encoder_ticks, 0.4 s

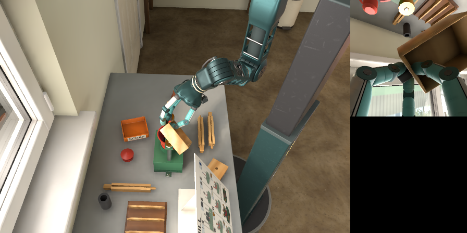R joints -90 -12 139 -38 -109 -49, 169 320 307, 16 71 -69, -73 55 41, 12, tips 0 -14 151, 12 7 151, -14 8 151. Torso joints 830. Base. Camera -202 755 1042, 39 -50 -78, -77 -64 3
1029,1916,3628,1612,811,1488,12,0,-14,151,12,7,151,-14,8,151,830,0,0,2048

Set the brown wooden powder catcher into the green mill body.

1101,1883,3645,1839,809,1796,0,-2,9,138,-5,-2,140,10,-14,130,830,0,0,2048
